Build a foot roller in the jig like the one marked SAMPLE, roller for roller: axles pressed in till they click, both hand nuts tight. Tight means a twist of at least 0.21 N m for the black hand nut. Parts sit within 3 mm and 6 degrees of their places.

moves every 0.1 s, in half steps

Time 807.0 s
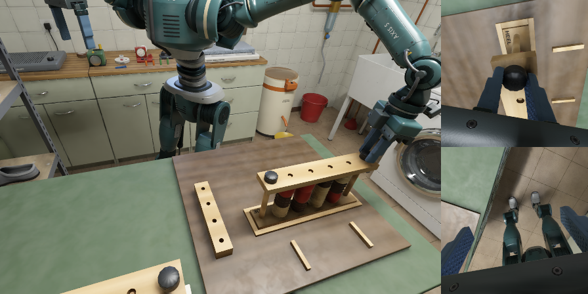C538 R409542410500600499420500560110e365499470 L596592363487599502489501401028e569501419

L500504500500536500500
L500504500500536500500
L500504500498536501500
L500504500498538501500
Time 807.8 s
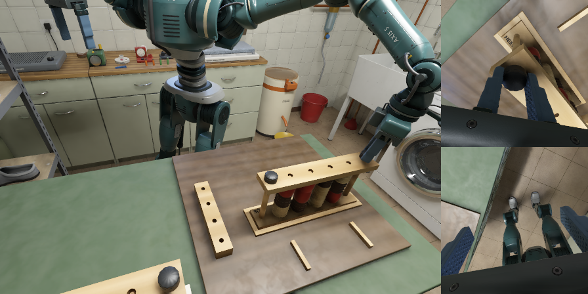C538 R409542410500600499420500560110e365499470 L596592363490599509441501419028e570504418

L500504500500524500500
hold
hold
L500504500500500500516
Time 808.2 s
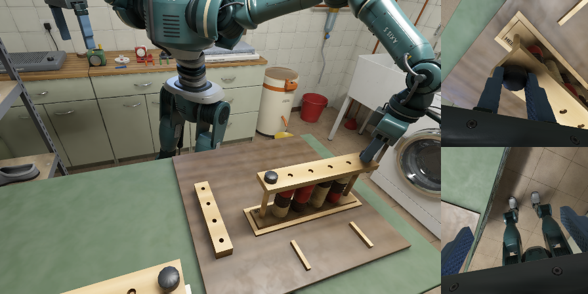C538 R409542410500600499420500560110e365499470 L596592363491599510433501426028e570504418

hold
hold
hold
hold
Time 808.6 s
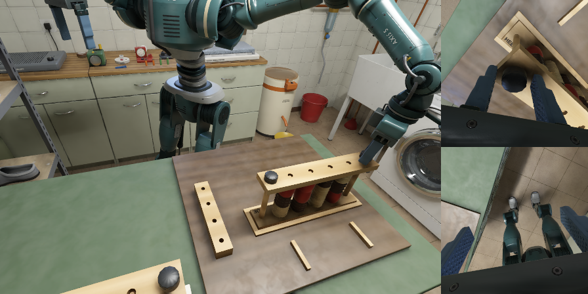C538 R409542410500600500420500560110e365499470 L596592363491599510433501426044e570504418

L500500500494494494500
L501500497491486489495e499480519
L500500500489482485500
L499500498489476485500
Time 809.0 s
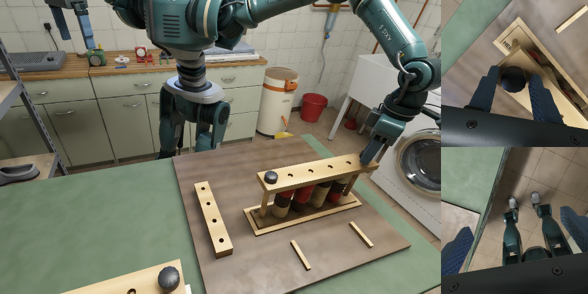C538 R409542410500600500420500560110e365499470 L596592363497600504439501420039e570501420

L500500500494442490500
L499500498497408495500
L502500499499396498500
L500500500500400500500
